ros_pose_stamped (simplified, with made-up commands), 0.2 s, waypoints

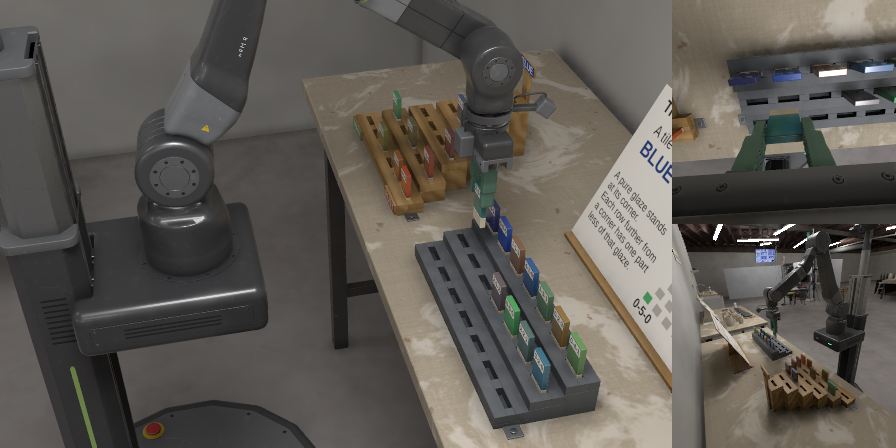R 522 -98 992, 0 -1 -100, 0 -100 1, 35. Base. Camera 88 -1206 1802, 14 79 -59, 98 -20 -3
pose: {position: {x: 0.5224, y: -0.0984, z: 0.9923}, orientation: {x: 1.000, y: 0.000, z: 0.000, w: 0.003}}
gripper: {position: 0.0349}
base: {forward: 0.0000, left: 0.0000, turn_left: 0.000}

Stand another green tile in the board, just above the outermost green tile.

pose: {position: {x: 0.5274, y: -0.0415, z: 0.9976}, orientation: {x: 1.000, y: 0.000, z: -0.001, w: 0.001}}
gripper: {position: 0.0000}
base: {forward: 0.0000, left: 0.0001, turn_left: 0.000}
